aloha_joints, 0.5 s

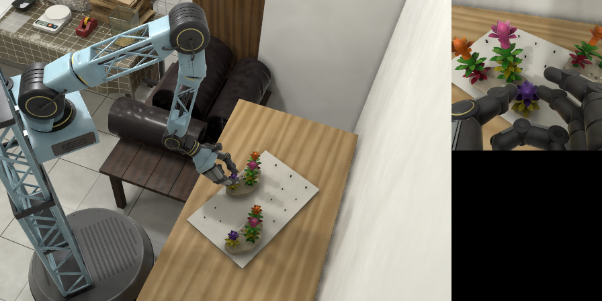R joints 18 62 -3 131 18 -64 97, 599 -290 974, 60 -53 -60, -66 -75 1, 25, tips 0 -25 175, 30 32 178, 0 23 179, -30 -25 119. Torso joints 758. Base. Camera 29 -1176 2470, 32 53 -79, 88 -47 4
[0.315, 1.074, -0.047, 2.290, 0.318, -1.123, 1.698, 0.16, 0.000, -0.025, 0.175, 0.030, 0.032, 0.178, 0.000, 0.023, 0.179, -0.030, -0.025, 0.119, 0.758, 0.000, 0.000, 0.000]

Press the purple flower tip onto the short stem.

[0.311, 1.082, -0.051, 2.285, 0.316, -1.121, 1.703, 0.06, 0.000, -0.022, 0.176, 0.030, 0.033, 0.179, 0.000, 0.016, 0.178, -0.030, -0.025, 0.120, 0.757, 0.000, 0.000, 0.000]
